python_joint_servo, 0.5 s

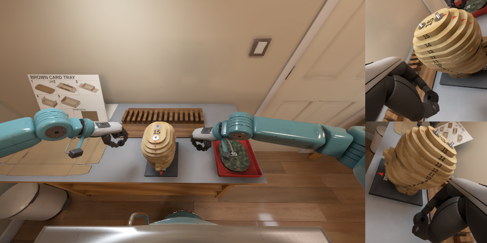R joints 69 45 -87 120 55 -51 20, 399 -74 142, 0 0 -100, 51 86 0, 11, tips 16 28 124, 15 63 125, 6 45 63. L joints 62 77 -75 125 72 -44 5, 401 263 175, 0 0 -100, -72 70 0, 11, tips 15 -29 124, 15 -64 125, 7 -45 63. Torso joints 367. Base. Head 0 49. Camera 126 0 621, 66 0 -75, 0 -100 0
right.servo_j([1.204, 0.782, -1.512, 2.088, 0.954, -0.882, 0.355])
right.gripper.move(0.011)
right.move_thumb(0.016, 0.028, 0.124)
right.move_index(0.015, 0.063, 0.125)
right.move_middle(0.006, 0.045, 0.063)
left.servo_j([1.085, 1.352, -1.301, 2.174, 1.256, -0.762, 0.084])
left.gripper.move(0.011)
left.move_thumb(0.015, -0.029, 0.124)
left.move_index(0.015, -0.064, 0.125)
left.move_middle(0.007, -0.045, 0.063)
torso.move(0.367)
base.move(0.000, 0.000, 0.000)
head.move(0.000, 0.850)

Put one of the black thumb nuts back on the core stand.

right.servo_j([1.410, 0.896, -1.404, 2.159, 1.370, -0.991, 0.108])
right.gripper.move(0.000)
right.move_thumb(0.016, 0.043, 0.120)
right.move_index(0.017, 0.049, 0.120)
left.servo_j([1.338, 1.162, -1.197, 2.356, 1.073, -1.282, 0.851])
left.gripper.move(0.000)
left.move_thumb(0.016, -0.043, 0.120)
left.move_index(0.017, -0.051, 0.121)
left.move_middle(0.007, -0.044, 0.063)
torso.move(0.368)
